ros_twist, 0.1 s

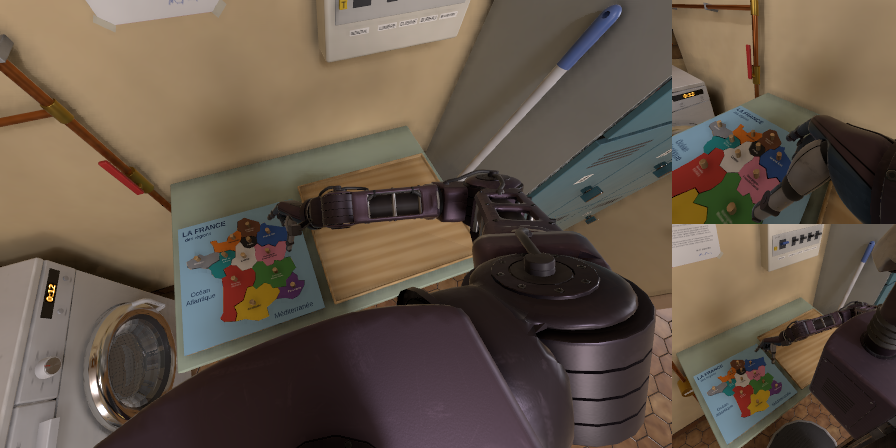R 396 17 1005, -13 53 -84, 97 23 0, 60, tips 13 -11 103, 12 87 104, 5 36 63, -8 34 55, -18 33 50. Camera 110 -24 1545, 43 -15 -89, -34 -94 0

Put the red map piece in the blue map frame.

twist: {linear: {x: 0.016, y: -0.048, z: 0.017}, angular: {x: 0.00, y: 0.00, z: 0.00}}
gripper: {position: 0.059}
thumb: {thumb_x: 0.000, thumb_y: 0.000, thumb_z: 0.000}
index: {index_x: 0.000, index_y: 0.000, index_z: 0.000}
middle: {middle_x: 0.000, middle_y: 0.000, middle_z: 0.000}
ring: {ring_x: 0.000, ring_y: 0.000, ring_z: 0.000}
little: {little_x: 0.000, little_y: 0.000, little_z: 0.000}
